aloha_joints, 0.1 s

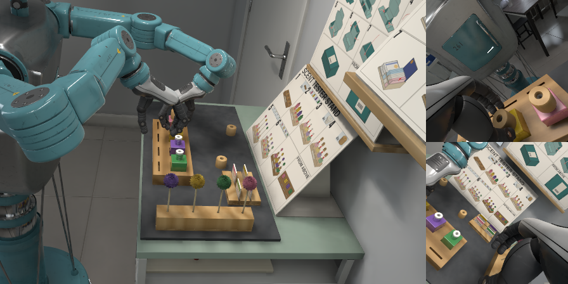R joints 124 60 -92 138 77 -84 76, 420 -201 213, 0 0 -100, 100 6 0, 50, tips 15 14 124, 24 79 125, 7 79 125. L joints 99 3 -94 50 125 -106 -118, 482 35 96, -1 0 -100, 98 19 -1, 36, tips 19 -22 124, 24 -71 125, 6 -75 125. Torso joints 270. Base. Camera 376 -1062 715, 17 84 -52, 98 -12 13
[1.721, 0.046, -1.634, 0.874, 2.173, -1.849, -2.058, 0.38, 0.019, -0.022, 0.124, 0.024, -0.071, 0.125, 0.006, -0.075, 0.125, 2.156, 1.048, -1.609, 2.414, 1.335, -1.473, 1.329, 0.52, 0.015, 0.014, 0.124, 0.024, 0.079, 0.125, 0.007, 0.079, 0.125, 0.270, 0.000, 0.000, 0.000]

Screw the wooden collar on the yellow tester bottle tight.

[1.723, 0.044, -1.635, 0.869, 2.170, -1.851, -2.060, 0.56, 0.015, -0.012, 0.124, 0.024, -0.080, 0.125, 0.006, -0.080, 0.125, 2.156, 1.048, -1.609, 2.414, 1.335, -1.473, 1.329, 0.53, 0.015, 0.014, 0.124, 0.024, 0.079, 0.125, 0.007, 0.079, 0.125, 0.270, 0.000, 0.000, 0.000]
